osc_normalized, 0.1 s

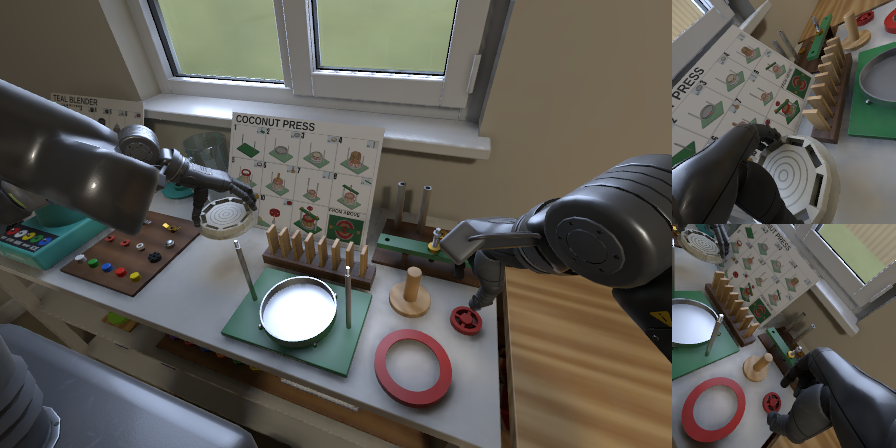R 415 -284 958, 0 0 -100, 90 44 0, 21, tips 15 22 124, 15 72 125, 6 43 74, -10 40 66, -21 39 60. L 551 236 854, 2 -2 -100, -71 71 -3, 96, tips 16 17 120, 21 -113 120, 4 -113 122, -13 -111 119, -28 -105 102. Base. Camera 112 -221 1288, 71 29 -64, 35 -94 -4

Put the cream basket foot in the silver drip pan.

[0.003, 0.000, -0.001, 0.000, 0.000, 0.000, 0.55, 0.000, 0.000, 0.000, 0.000, 0.000, 0.000, 0.000, 0.000, 0.000, 0.000, 0.000, 0.000, 0.000, 0.000, 0.000, -0.008, -0.007, 0.178, 0.000, 0.000, 0.000, -1.00, 0.000, 0.000, 0.000, 0.000, 0.000, 0.000, 0.000, 0.000, 0.000, 0.000, 0.000, 0.000, 0.000, 0.000, 0.000, 0.000, 0.000, 0.000]
